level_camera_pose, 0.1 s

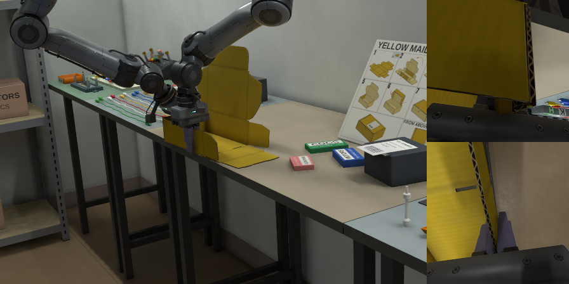R -91 491 1712, 1 100 1, -84 2 -55, 7. L -101 478 1903, 49 80 33, -56 0 83, 14. Base. Camera 1327, -2 27 96, 100 7 0
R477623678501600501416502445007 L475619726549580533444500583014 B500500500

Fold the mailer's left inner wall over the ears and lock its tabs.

R477623677501600501417501444005 L475623725551579534444500583012
